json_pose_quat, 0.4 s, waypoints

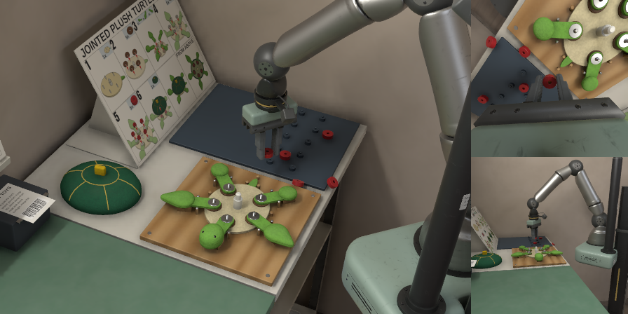R 399 255 72, -5 -3 -100, -8 100 -3, 26. Base. Camera -821 904 1104, 72 -34 -61, -38 -92 6
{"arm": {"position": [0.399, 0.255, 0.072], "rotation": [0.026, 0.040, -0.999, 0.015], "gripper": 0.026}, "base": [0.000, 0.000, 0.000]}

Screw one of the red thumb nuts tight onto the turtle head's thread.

{"arm": {"position": [0.388, 0.281, 0.075], "rotation": [0.034, 0.208, -0.977, 0.009], "gripper": 0.000}, "base": [0.000, 0.002, 0.000]}
